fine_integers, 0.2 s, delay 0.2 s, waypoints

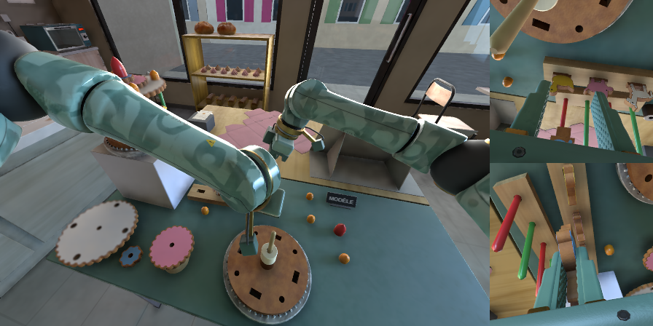R 557 -65 190, 6 32 -94, -98 19 0, 12. L 418 -31 175, 40 -14 -90, 32 95 0, 44. Base. Head 0 41. Camera 169 0 536, 75 0 -66, 0 -100 0
55737,-6473,18983,-18290,22112,3140,1154,41824,-3104,17539,4439,26671,-1060,4442,0,0,0,-17,7192

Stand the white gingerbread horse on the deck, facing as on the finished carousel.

51992,-11511,17704,-18356,22126,3004,781,44175,-1934,16978,1896,27435,-447,4142,-18,63,1,-17,7185
